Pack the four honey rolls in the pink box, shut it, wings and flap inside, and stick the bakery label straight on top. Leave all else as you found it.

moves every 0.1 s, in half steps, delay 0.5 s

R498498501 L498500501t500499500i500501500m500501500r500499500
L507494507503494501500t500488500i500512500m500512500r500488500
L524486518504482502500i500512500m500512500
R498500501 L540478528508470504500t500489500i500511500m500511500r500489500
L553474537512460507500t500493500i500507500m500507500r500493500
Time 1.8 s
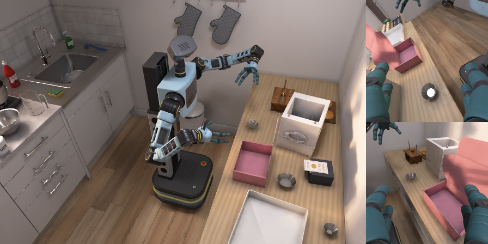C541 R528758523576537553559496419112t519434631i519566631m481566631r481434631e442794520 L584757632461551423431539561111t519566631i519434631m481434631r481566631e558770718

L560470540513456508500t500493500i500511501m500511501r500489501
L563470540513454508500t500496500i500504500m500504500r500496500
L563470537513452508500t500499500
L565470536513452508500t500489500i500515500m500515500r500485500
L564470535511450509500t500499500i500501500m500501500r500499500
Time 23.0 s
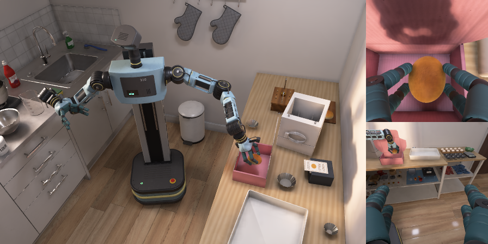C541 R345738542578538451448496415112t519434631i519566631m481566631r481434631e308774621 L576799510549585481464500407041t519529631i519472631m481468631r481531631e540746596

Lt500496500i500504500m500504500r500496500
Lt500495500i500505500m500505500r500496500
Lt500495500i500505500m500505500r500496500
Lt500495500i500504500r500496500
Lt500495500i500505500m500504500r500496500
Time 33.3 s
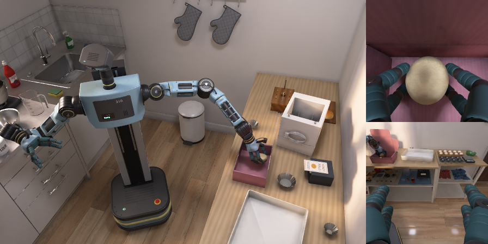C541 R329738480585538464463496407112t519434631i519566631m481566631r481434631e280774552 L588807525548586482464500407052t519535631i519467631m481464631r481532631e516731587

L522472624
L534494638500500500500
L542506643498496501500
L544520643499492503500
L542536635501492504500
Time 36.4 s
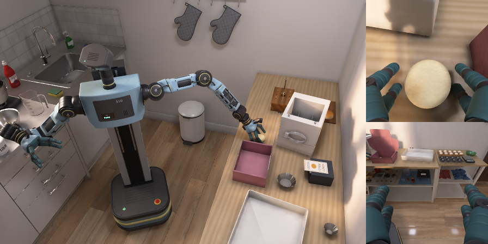C541 R329738480585538464463496407112t519434631i519566631m481566631r481434631e280774551 L598820571562575476464500407084t519551631i519450631m481450631r481550631e514723597

L498502504484500458500
L498504501487500466500
L498506501492500477500
hold
L498502501498500494500
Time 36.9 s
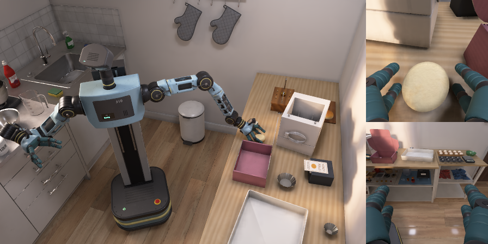C541 R329738480585538464463496407112t519434631i519566631m481566631r481434631e280774551 L598820571582547468464500407084t519551631i519450631m481450631r481550631e515727593

hold
Lt500495500i500505500m500505500r500495500
hold
Lt500495500i500506500m500505500
Lt500495500i500506500m500505500r500495500
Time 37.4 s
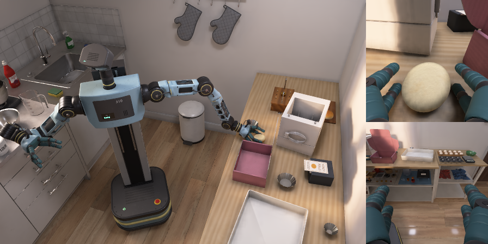C541 R329738480585538464463496407112t519434631i519566631m481566631r481434631e280774551 L598821571587535466464500407084t519551631i519450631m481450631r481550631e515734592

Lt500495500i500505500m500505500r500495500
Lt500495500i500505500m500505500r500495500
Lt500495500i500505500m500505500r500495500
Lt500495500i500505500m500505500r500495500
Lt500495500i500505500m500505500r500495500
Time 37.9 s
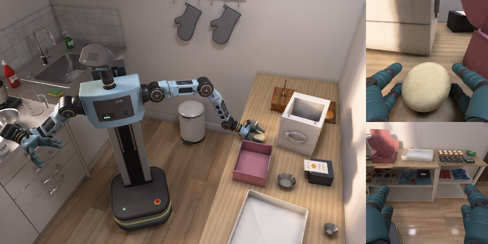C541 R329738480585538464463496407112t519434631i519566631m481566631r481434631e280774551 L598821571588534466464500407071t519544631i519456631m481456631r481545631e515734592

Lt500495500i500505500m500505500r500495500
Lt499500500i500505500m500501500r500495500
Lt500501500i500505500m500499500r500495500
Li500505500r500501500
Li500505500r500501500
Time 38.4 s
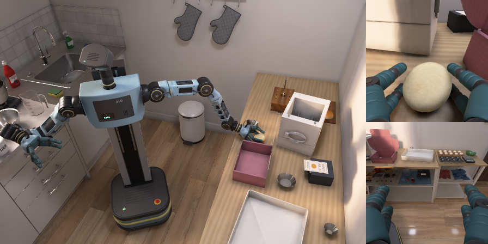C541 R329738480585538464463496407112t519434631i519566631m481566631r481434631e280774551 L598821571588534466464500407058t519537631i519462631m481461631r481538631e515734592

Li500505500
Li500505500
Li500505500
Li500505500
Li500505500
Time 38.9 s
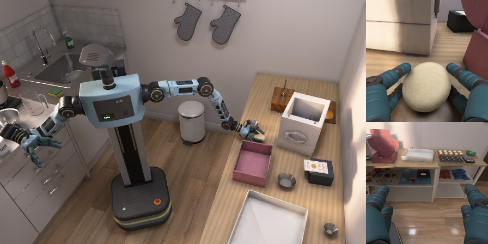C541 R329738480585538464463496407112t519434631i519566631m481566631r481434631e280774551 L598821571588534466464500407051t519537631i519470631m481460631r481537631e515734592

Li500505500
Li500505500
Li500505500
Li500505500
Li500506500
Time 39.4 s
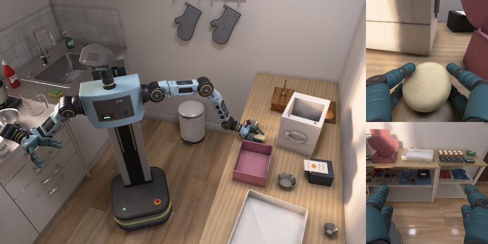C541 R329738480585538464463496407112t519434631i519566631m481566631r481434631e280774551 L598821571588534466464500407045t519537631i519476631m481460631r481537631e515734592

Li500506500
Li500506500
Li500507499
Li500507499
Li500508499
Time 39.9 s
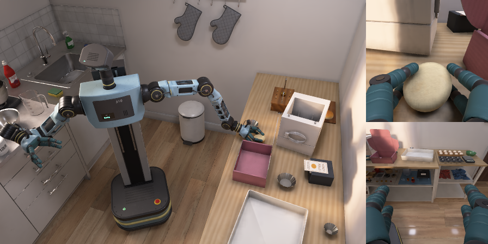C541 R329738480585538464463496407112t519434631i519566631m481566631r481434631e280774551 L598821571588534466464500407041t519538631i519480632m481460631r481537631e515734592

hold
Li500508499
Li500508499r500500499
Li500508499
Lt500497500i500506497m500505500r500495500
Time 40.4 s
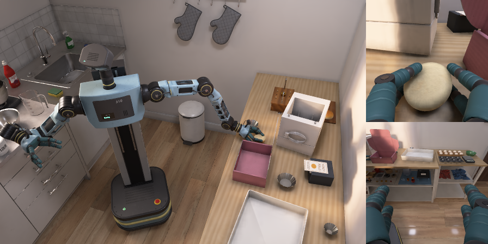C541 R329738480585538464463496407112t519434631i519566631m481566631r481434631e280774551 L598821571588534466464500407035t519538631i519486632m481460631r481538631e515734592

Lt500493499i500509495m500511499r500489499
hold
Lt500493499i500507497m500510499r500489499
hold
Li500505498m500510499
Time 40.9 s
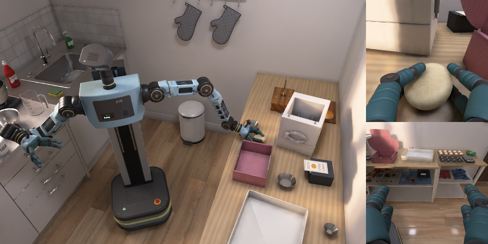C541 R329738480585538464463496407112t519434631i519566631m481566631r481434631e280774551 L598821571588534466464500407029t519538631i519492632m481462631r481538631e515734592

Li500503499r500490499
hold
hold
L498478501
L499456503502500499500r500490499
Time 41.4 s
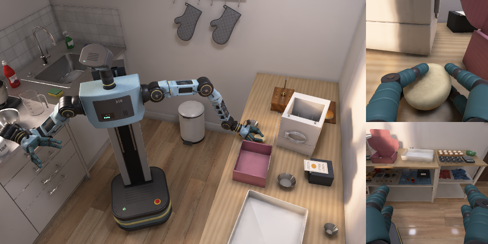C541 R329738480585538464463496407112t519434631i519566631m481566631r481434631e280774551 L598821571588534466464500407022t519534631i519495630m481462631r481536631e515734592

L501446502509504496500t500497500
L500452500522510493500
L498464501536516488500
L498474501549522484500
L499476503563528480500
L500478500573532476500
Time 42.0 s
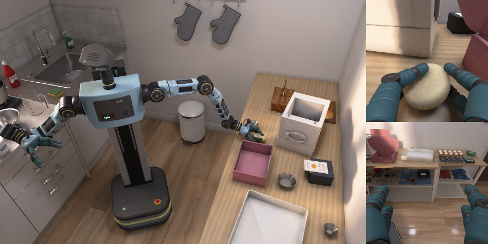C541 R329738480585538464463496407112t519434631i519566631m481566631r481434631e280774551 L598815571588535466463503407022t519533631i519495630m481463631r481535631e515729593

L500476500577534475500
L498476501580534476500
L498476501582536475500
L498478501582536475500m500510499
L497484499582538475500r500492499
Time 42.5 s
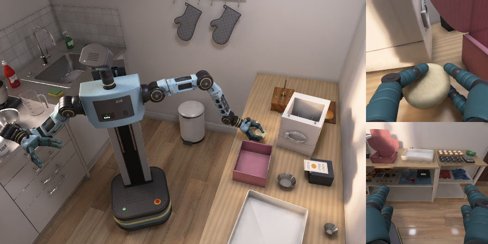C541 R329738480585538464463496407112t519434631i519566631m481566631r481434631e280774551 L599810571586537465451541423022t519533631i519495630m481463631r481534631e515723594

L496490501579538474500
L497496502579540474500
L495500503577540475500
L495504503578542477500m500510499e503494479
L492504503578542477500
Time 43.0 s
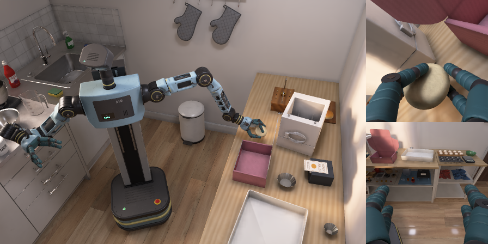C541 R329738480585538464463496407112t519434631i519566631m481566631r481434631e280774551 L598807571585541467448578465022t519533631i519495630m481463631r481534631e514718593

L492504503578542477500
L494504502578542477500
L494506502577542475500
L496510501577544475500
L497516502577546475500
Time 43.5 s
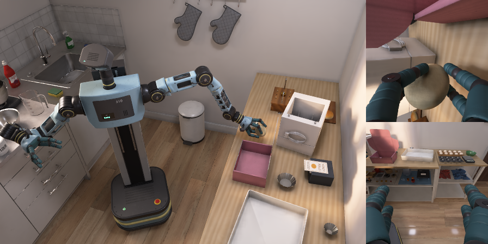C541 R329738480585538464463496407112t519434631i519566631m481566631r481434631e280774551 L598807571583546467461589524021t519533631i519495630m481464631r481534631e514716590

L498520501577548478500
L498522501577548478500
L498522501575548479500
L498520501571544480500
L498518501563540482500
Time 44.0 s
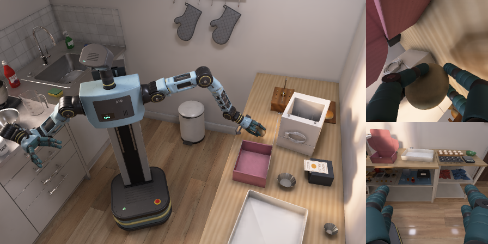C541 R329738480585538464463496407112t519434631i519566631m481566631r481434631e280774551 L597809571581550468489566575021t519532631i519495630m481464631r481533631e515715587

L498516501552532485500
L498514501540526488500
L498518501526518492500
L498522504517510496500
L498526501
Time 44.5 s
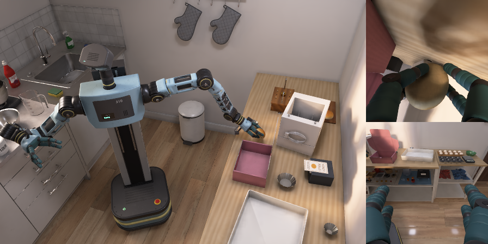C541 R329738480585538464463496407112t519434631i519566631m481566631r481434631e280774551 L597814571578554469523521595020t519532631i519496630m481465631r481533631e515718585

L498526501
L498520501
hold
hold
hold
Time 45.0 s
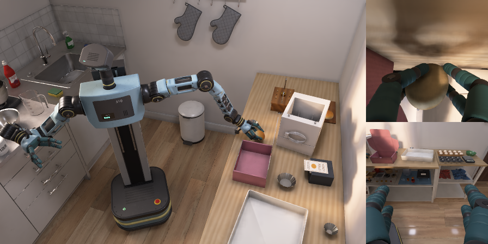C541 R329738480585538464463496407112t519434631i519566631m481566631r481434631e280774551 L597818571577556470536500593020t519532631i519496630m481465631r481533631e516721585

hold
Lt500499500i500501500m500504500r500496500
Lt500501500i500499500m500499500r500501500
Lt500502500i500498500m500498500r500502500
Lt500505500i500495500m500496500r500504500
Lt500510500i500482500m500490500r500511500
Lt500521500i500455500m500478500r500521500
Li500456500m500482500r500518500
Lt500510500i500468500m500491500r500510500
